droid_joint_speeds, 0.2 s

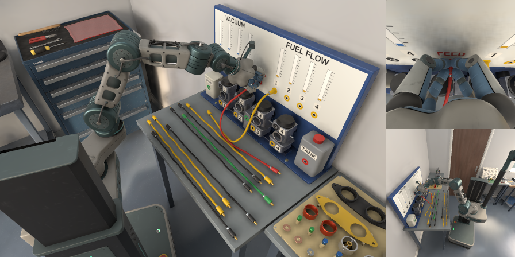R joints 43 61 24 86 -27 23 123, 181 -710 224, 26 -72 -65, -82 19 -54, 10, tips 0 -12 157, 12 0 158, 0 17 156, -17 0 156. Torso joints 548. Base. Camera -591 -282 800, 70 -14 -70, -26 -96 -7

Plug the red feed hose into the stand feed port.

[-0.01, 0.04, -0.03, 0.05, -0.02, -0.01, -0.02, 0.81, 0.000, -0.025, 0.001, 0.027, 0.000, 0.002, 0.000, 0.022, 0.007, -0.022, 0.000, 0.007, 0.000, 0.000, 0.000, 0.00]
